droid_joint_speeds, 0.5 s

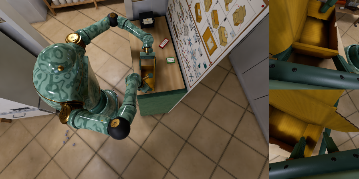R joints 129 26 -118 114 -123 69 45, 544 -77 67, 45 10 -89, 45 -88 13, 48. L joints 102 39 -103 80 -52 66 -100, 566 86 37, -13 -79 -59, -99 16 -1, 98. Torso joints 225. Base. Camera 469 -402 911, -2 35 -93, 99 -12 -7

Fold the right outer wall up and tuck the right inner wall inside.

[0.13, -0.31, -0.19, -0.11, 0.07, 0.27, -0.36, 0.58, 0.00, 0.00, 0.00, 0.00, 0.00, -0.01, 0.00, 0.20, 0.002, 0.000, 0.000, 0.000]
